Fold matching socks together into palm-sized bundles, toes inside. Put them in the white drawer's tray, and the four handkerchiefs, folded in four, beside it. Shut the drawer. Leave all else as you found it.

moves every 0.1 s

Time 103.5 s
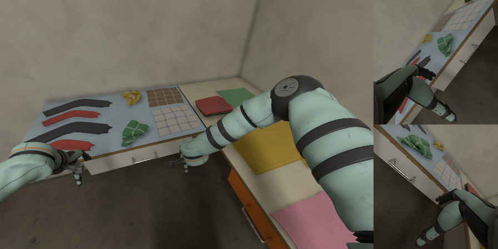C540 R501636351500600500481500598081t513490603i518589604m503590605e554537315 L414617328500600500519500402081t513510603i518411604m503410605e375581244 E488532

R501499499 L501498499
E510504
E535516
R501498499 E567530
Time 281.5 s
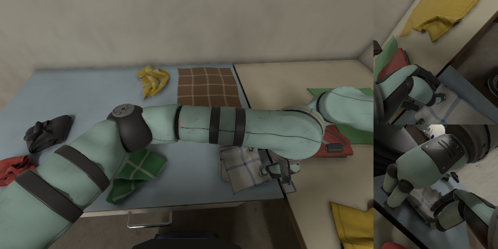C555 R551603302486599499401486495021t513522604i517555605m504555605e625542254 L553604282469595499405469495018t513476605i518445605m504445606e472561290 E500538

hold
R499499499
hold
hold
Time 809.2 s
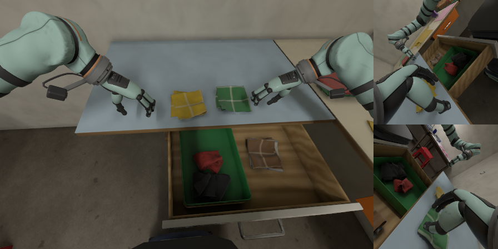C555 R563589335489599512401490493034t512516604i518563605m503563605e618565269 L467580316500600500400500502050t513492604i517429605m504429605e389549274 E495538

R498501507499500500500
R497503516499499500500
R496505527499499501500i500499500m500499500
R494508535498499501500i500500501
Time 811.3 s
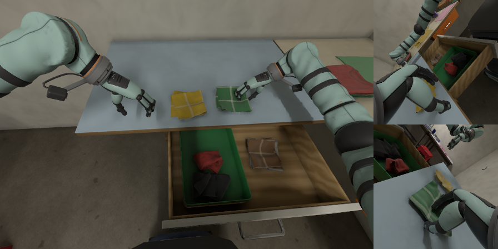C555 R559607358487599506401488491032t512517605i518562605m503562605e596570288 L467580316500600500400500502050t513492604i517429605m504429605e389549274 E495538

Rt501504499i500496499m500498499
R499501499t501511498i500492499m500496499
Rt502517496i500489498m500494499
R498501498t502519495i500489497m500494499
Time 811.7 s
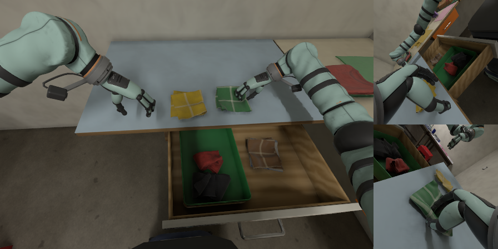C555 R559607358487599506401488491014t513528602i518553604m503557604e596570288 L467580316500600500400500502050t513492604i517429605m504429605e389549274 E495538

R498499498500500501500t502516495i499489497m500493499
Rt501508498i500494498
R499498498t500502500i500497500
R498499498t499499501i500499500
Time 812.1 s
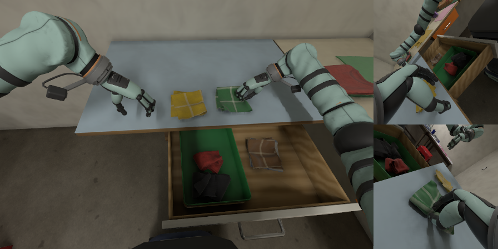C555 R559607357486599506401487491002t514535601i518548603m503552604e596571288 L467580316500600500400500502050t513492604i517429605m504429605e389549274 E495538

R498499499500500501500t499498502i500500501m500499501
R498498499t499497502
hold
Ri500500501m500499500
R499499498t500498501
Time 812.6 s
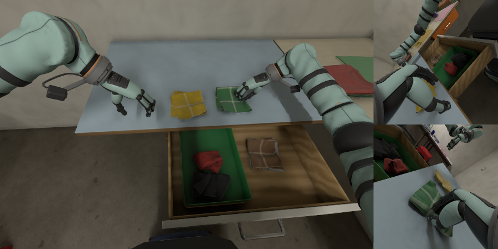C555 R558607357486599505401486491005t513532603i518548604m503551604e596571288 L467580316500600500400500502050t513492604i517429605m504429605e389549274 E495538

R498499498t500499500m500499500
R498499498500500501500t500502500i500498500m500498500
Rt500504499i500497499m500497500
R499500499t501509497i500494498m500496499
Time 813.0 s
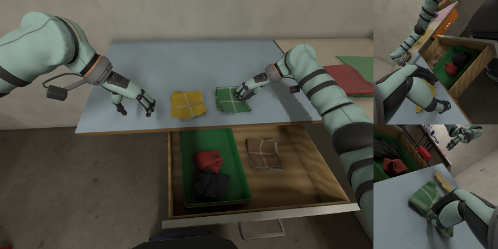C555 R557607357485599505401485491003t513533603i518547604m504549604e595571288 L467580316500600500400500502050t513492604i517429605m504429605e389549274 E495538

R498500499t501512495i499492497m500495498
Rt501513495i499492497
R498499499500500501500t502516493i499490496m500495498
Rt504525487i499483492m501492496
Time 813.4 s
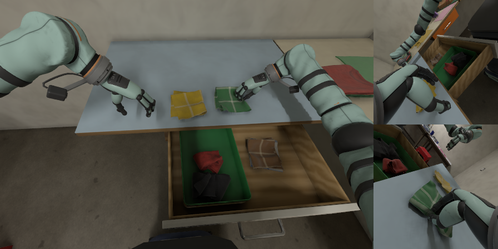C555 R557607357484599505402485491000t513534603i517546604m503547604e595572288 L467580316500600500400500502050t513492604i517429605m504429605e389549274 E495538

Rt504526486i500482491m501491496
Ri499482491
Rt503527485
Ri499481490m500491496
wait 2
R500498498500500499500t503528485
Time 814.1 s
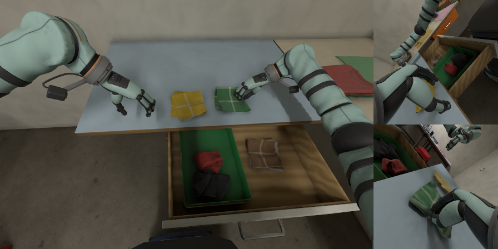C555 R557607357484599505402484491000t514534603i518546604m505546604e595572288 L467580316500600500400500502050t513492604i517429605m504429605e389549274 E495538

R500495498
R500491498500500498500
R499488498501500498500i498480490
R499486499501500498500m499491496
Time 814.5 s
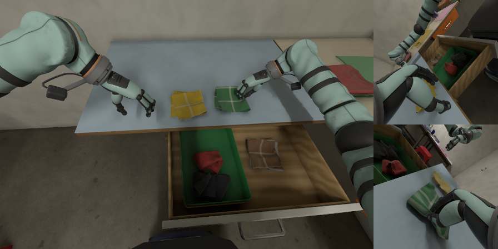C555 R557604357487599506401487491000t514534603i518547605m505545604e596570288 L467580316500600500400500502050t513492604i517429605m504429605e389549274 E495538

R500485499500500498500
R499484498500500497500i498479490
R498482498500500497500t503529484
R497480497500500497500m502492496
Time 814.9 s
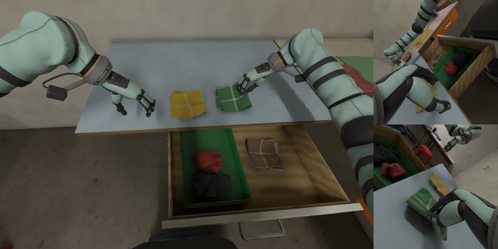C555 R556597357491599506401491491000t514534603i517546605m502543604e597566289 L467580316500600500400500502050t513492604i517429605m504429605e389549274 E495538

R496478496501500497500i499478489
R496477496501500497500
R497477495500500497500m500492496
R500477494
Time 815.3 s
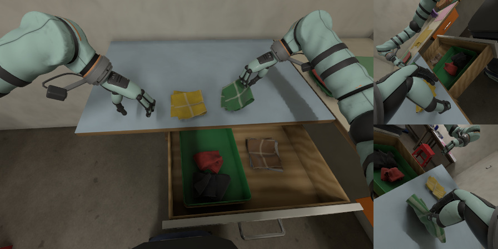C555 R555587356496600507400496491000t514534604i517546605m504543604e598562289 L467580316500600500400500502050t513492604i517429605m504429605e389549274 E495538

R502478492500501498500t504530483
R505477489i499478488
R508477486500500499500
R509478486500500499500m502492496
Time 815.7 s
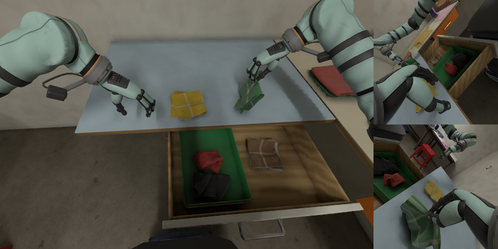C555 R558578351498600507400499492000t514534604i518546605m502542604e603557287 L467580316500600500400500502050t513492604i517429605m504429605e389549274 E495538

R508481487500501499500
R507486490
R505490493
R502494496
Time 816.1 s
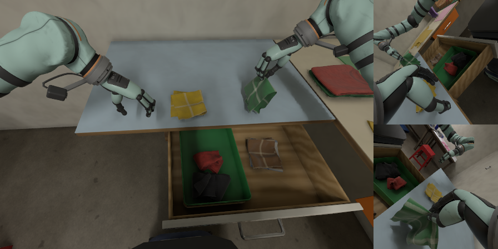C555 R561573348499600507400499493000t515534604i518546605m506543604e607554284 L467580316500600500400500502050t513492604i517429605m504429605e389549274 E495538

R500497498499500499500
hold
R499499498500500500500
hold
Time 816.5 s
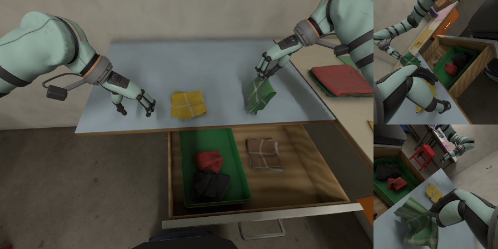C555 R561573347499600507400500493000t515534604i518546605m506543604e607553284 L467580316500600500400500502050t513492604i517429605m504429605e389549274 E495538

hold
R500498499
hold
hold
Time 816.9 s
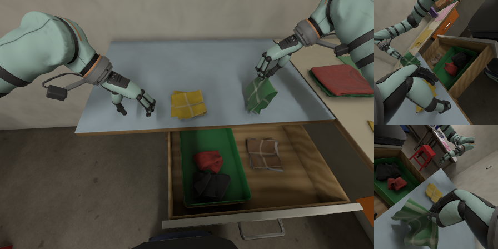C555 R561573347499600507400500493000t515534604i518546605m506543604e607553284 L467580316500600500400500502050t513492604i517429605m504429605e389549274 E495538

hold
hold
hold
hold
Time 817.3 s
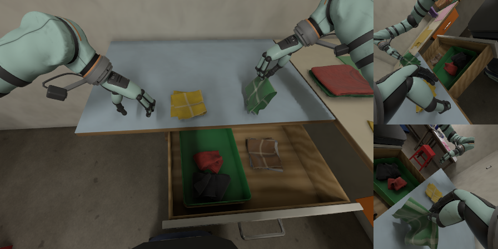C555 R561573347499600507400500493000t515534604i518546605m506543604e607553284 L467580316500600500400500502050t513492604i517429605m504429605e389549274 E495538

hold
hold
R502498494
R505498487
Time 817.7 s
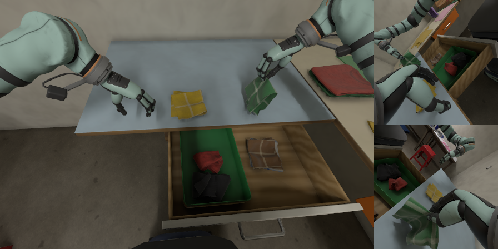C555 R561573346499600507400500493000t515534604i518546605m506543604e607553283 L467580316500600500400500502050t513492604i517429605m504429605e389549274 E495538

R510498479
R515498472
R518498466
R520498462
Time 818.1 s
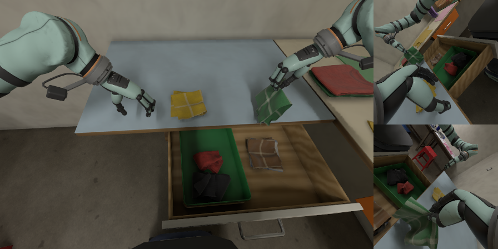C555 R568573333500600507400500493000t515534604i518546605m506543604e617552273 L467580316500600500400500502050t513492604i517429605m504429605e389549274 E495538

R520498461
R521498463
R521499466
R520499468
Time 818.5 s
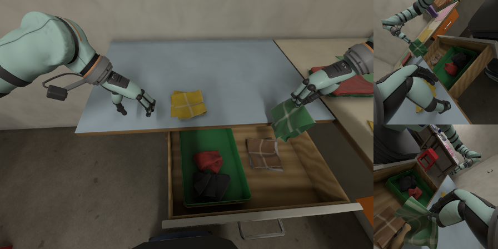C555 R577573318499600508400500493000t515534604i518546605m506543604e627547256 L467580316500600500400500502050t513492604i517429605m504429605e388549274 E495538

R520501469
R521504469e510490467 Le501502501
R521506469e509508470 Le501501501
R521507469
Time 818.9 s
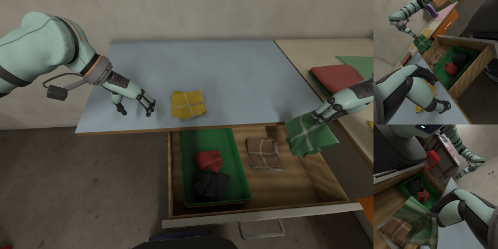C555 R586575305499600508400500493000t515534604i518546605m506543604e632543241 L467580316500600500400500502050t513492604i517429605m504429605e389550274 E495538

R522508471
R521509474
R518510478
R515510480
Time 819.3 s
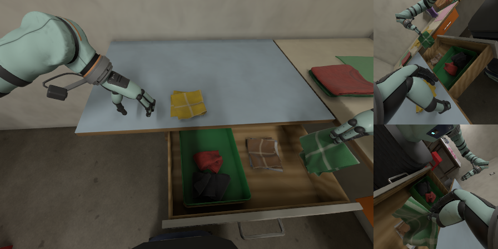C555 R595580295499600507400499493000t515534604i518546605m506543604e634554229 L467580316500600500400500502050t513492604i517429605m504429605e388549274 E495538

R513512483
R512514486
R511516487
R509517488
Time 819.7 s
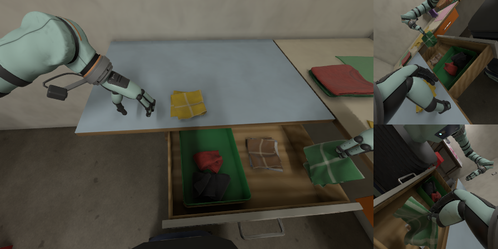C555 R600587289499600507400500493000t515534604i518546605m506543604e634560222 L467580316500600500400500502050t513492604i517429605m504429605e388549274 E495538

R508517491
R507516493
R506514494500500499500
R505513495500500498500
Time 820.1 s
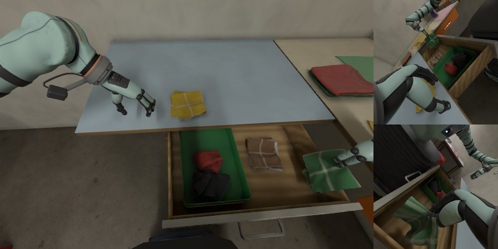C555 R603595287500600507400500493000t515534604i518546605m506543604e633565218 L467580316500600500400500502050t513492604i517429605m504429605e389549275 E495538

R504512496500500498500
R503511497501500497500
R503510498501500497500
R502509498500500497500
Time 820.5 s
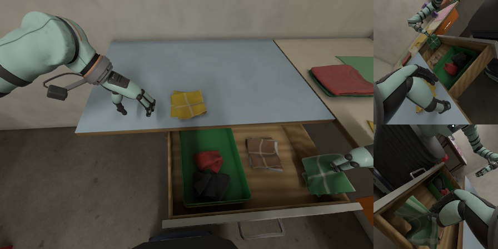C555 R605600286504600507400504493000t515534604i518546605m506543604e632568216 L467580316500600500400500502050t513492604i517429605m504429605e389549275 E495538

R501509498500500496500
R499509498501500495500
R497509498501500494500
R495509498500500493500
